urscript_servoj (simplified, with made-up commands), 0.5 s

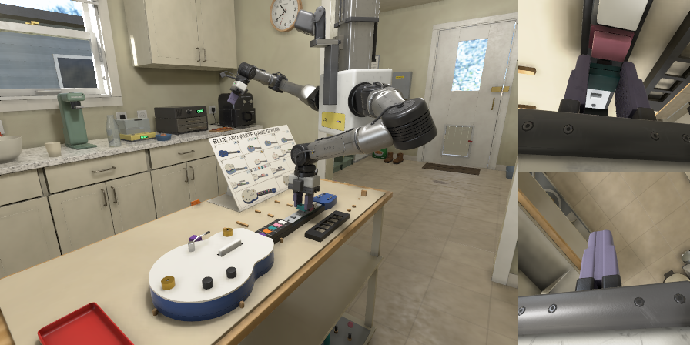R joints 135 72 -116 121 88 -76 -138, 480 -360 398, 52 2 -85, 10 -99 4, 0. L joints 77 69 -106 130 64 -72 101, 359 316 64, 4 3 -100, -58 82 0, 29. Torso joints 398. Base. Camera 722 1159 436, -23 -93 -27, -97 25 -3
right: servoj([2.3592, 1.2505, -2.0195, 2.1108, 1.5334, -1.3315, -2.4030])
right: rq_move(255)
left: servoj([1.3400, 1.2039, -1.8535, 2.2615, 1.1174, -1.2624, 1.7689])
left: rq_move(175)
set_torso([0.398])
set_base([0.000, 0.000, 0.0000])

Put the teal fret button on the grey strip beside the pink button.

right: servoj([2.3623, 1.2529, -2.0184, 2.1095, 1.5361, -1.3360, -2.4074])
left: servoj([1.3177, 1.1934, -1.8639, 2.2520, 1.0824, -1.2438, 1.7825])
left: rq_move(254)
set_torso([0.396])
set_base([0.000, 0.000, -0.0006])
